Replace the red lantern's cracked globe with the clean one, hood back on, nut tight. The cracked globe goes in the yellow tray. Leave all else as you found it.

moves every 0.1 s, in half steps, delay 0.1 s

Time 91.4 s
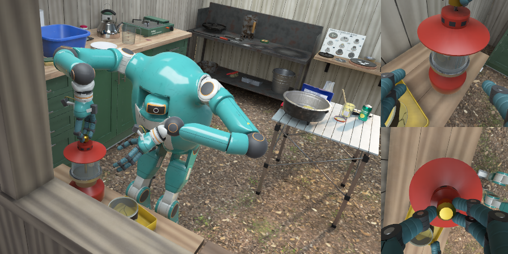C529 R426653497500600500521500598019t500482645i512519646m488517646e390607561 L456674499418556489487500599107t500562646i512438647m488438647e578644498

R500508500500514500500 L481586516495494536500i500500499m500500499
R497504501501534498500 L482582514495494535500e506642596
R497502501500566500500 L485568511496494528500e500620596
R497502501500592500500 L491550507495496519500e497582576
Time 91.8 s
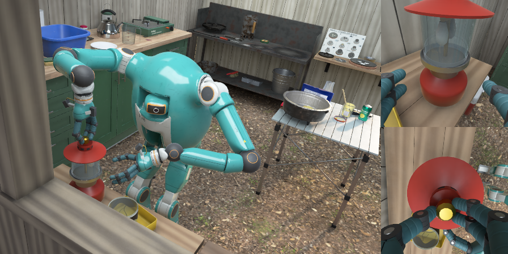C529 R426655497500600500545500589019t500482646i512518646m488517646e389607562 L451693502406531484483499599108t500563646i512438646m488438646e581678519

R497502501500604500500e499488504 L496528505496498511500e497542542
R497502501500604500500
R499502502502606501500
R499502502502606501500e501490503
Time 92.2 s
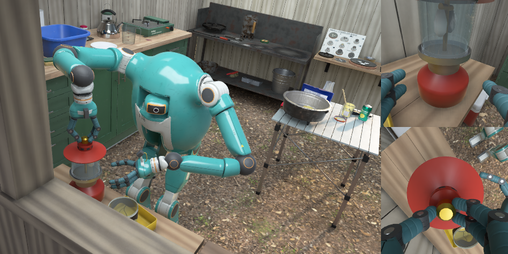C529 R426655497500600500591500542019t500482646i512518646m488517646e389606562 L451696503405526483482500598108t500563646i512438646m488438646e581683524

R499502502500608500500
R501502503499606502500
R501502503499606502500e501490503
R501502503500606500500
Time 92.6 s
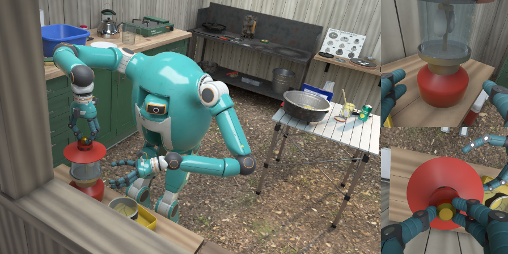C529 R426655497500600500590500456018t500482646i512518646m488517646e389603563 L451696503405526483482500598108t500563646i512438646m488438646e581683524

R501502503500606500500
R502502501500606500500e504486501
R502502501500608500500
R502502501500606500500
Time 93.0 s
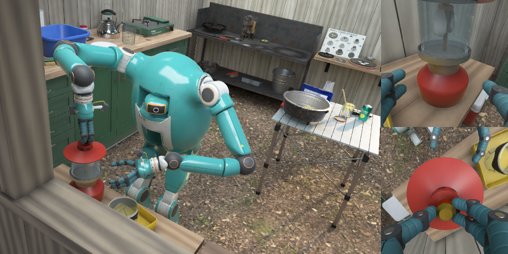C529 R426655498500600500533500405018t500482646i512518646m488517646e390601563 L451696503405526483482500598108t500563646i512438646m488438646e581683524

R503502499500606500500e504486501
R503502499500608500500
R501502498500608500500
R501500498500606500500e506486502 L499498497
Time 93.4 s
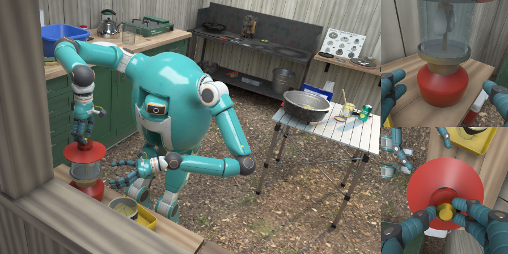C529 R426655498500600500465500406018t500482646i512518646m488517646e390599564 L451696503405526483482500598108t500563646i512438646m488438646e581683524

R501502498502606501500
R501502498499608502500
R501502498499608502500e508482501
R499500497500606500500 L500500500
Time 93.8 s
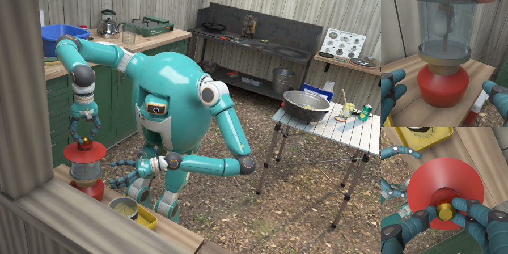C529 R427655498500600500405500467018t500482646i512518646m488517646e392595564 L451696503405526483482500598108t500563646i512438646m488438646e581683524

R499500497500606500500
R499500497500606500500e511482500
R499502497499606502500
R497502497499598502500
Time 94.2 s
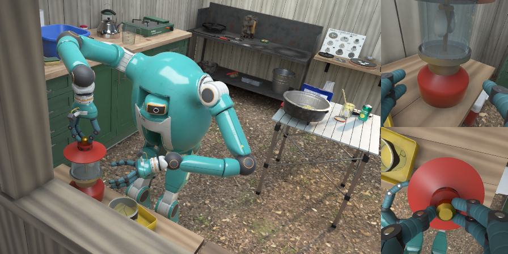C529 R427655497500600500410500543018t500482646i512518646m488517646e394591564 L451696503405526483482500598108t500563646i512438646m488438646e581683524

R496502499500564500500t500508497m500496499
R498500499500524500500
hold
R498502499
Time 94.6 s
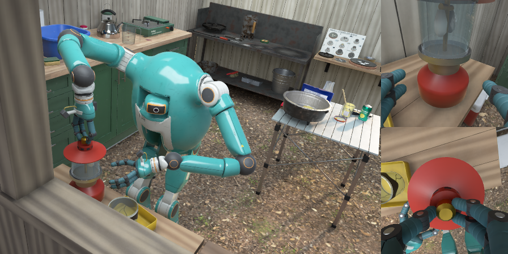C529 R427655497500600500426500567018t500482645i512518646m488517646e394591565 L451696503405526483482500598108t500563646i512438646m488438646e581683524

Rt500506498i500496499m500496499 L496500499
R498500499500498500500t500502500i500499500m500499500 L476506495e474522505
R498500499500496500500t500499500i500501500m500501500 L452514490e448542512
R498500499500494500500t500498500i500502500m500502500 L430520486e426548508
R498500499500494500500t500497500i500503500m500504500 L421522483
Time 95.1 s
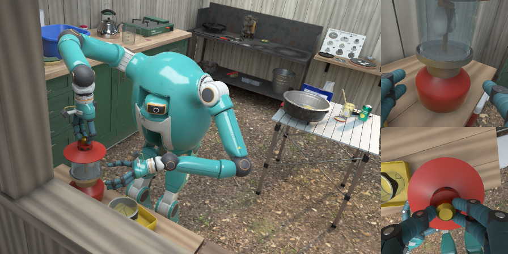C529 R427655497500600500425500566020t500481646i512519646m488518647e394591565 L446698502405526483482500598108t500563646i512438646m488438646e575687525

R498500499500490500500t500496500i500504500m500504500 L428520486
R500498500500486500500i500502500 L446514490t500496500i500505501m500506501
R502498501500476500500m500502500 L458512493t500495500i500506501
R502500501500464500500i500501500e501502498 L466510494i500506500m500506500
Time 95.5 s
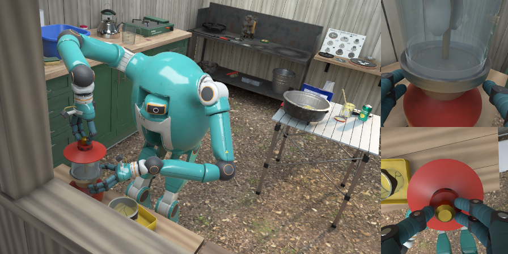C529 R426655497500600500420500560028t500477646i512522646m488522647e394591565 L431702499405526483482500598106t500562646i512439646m488439646e560693524

R500500500501434498500m500501500 L478506496t500497500i500505500m500505500
R500500500501408498500 Li500504500m500499500
R499502502500396500500e493514497 Lt500498500i500505500
R502500501500394500500 Lt500497500i500505500
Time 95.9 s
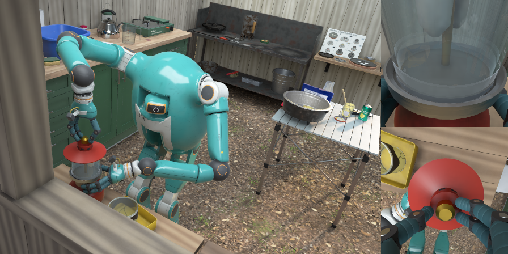C529 R427655497501600500400500509030t500476646i512523646m488523647e392594564 L426703498405526483482500598095t500557646i512446647m488444647e555694523

R500498500500394500500 Lt500496500i500505500
R500498500500392500500e494514500 Lt500496500i500505500
R499502502501394498500 Lt500496500i500505500
R499502502501394498500 Li500505500
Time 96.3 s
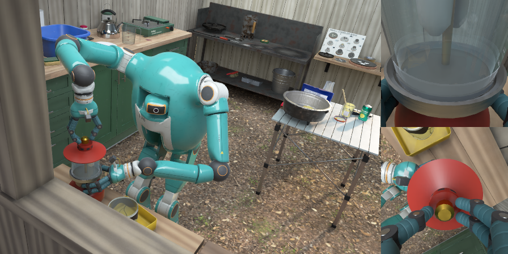C529 R426654497500600500423500436030t500476646i512523646m488523647e391597564 L426703498405526483482500598089t500553646i512452647m488442647e555694523

R500502500500394500500e496512499 Lt500498500i500505500
R500500500500392500500 Lt500498500i500499500
R500498500500392500500 Lt500497500i500499500
R498502499501392498500e496512499 Lt500501500i500501500
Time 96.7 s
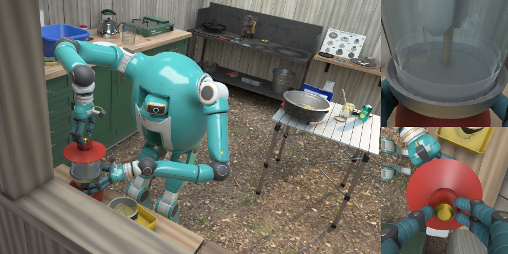C529 R426655497500600500491500400030t500476646i512523646m488523647e390600563 L426703498405526483482500598086t500551646i512454647m488442647e555693523

R498500499501394498500 Lt500495500i500507500m500506501
R498500499500392500500 Lt500486499i500514499m500513501
R500500500500392500500e498508499 Lt500476498i500521498m500520501
R500500500500392500500 L500500500t500477497i500521497m500519500
